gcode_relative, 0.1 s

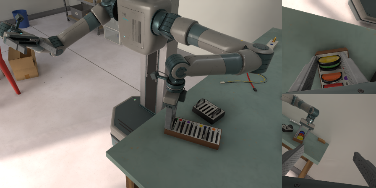R 656 11 281, -13 99 -7, 91 14 40, 128. L 401 511 52, 0 0 -100, -93 -37 0, 59. Camera 949 868 691, -57 -55 -62, -70 72 1

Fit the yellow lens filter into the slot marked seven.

T2 G91 G1 X0.2 Y0.1 Z-2.4 A0.0 B0.0 C0.0 S49.0
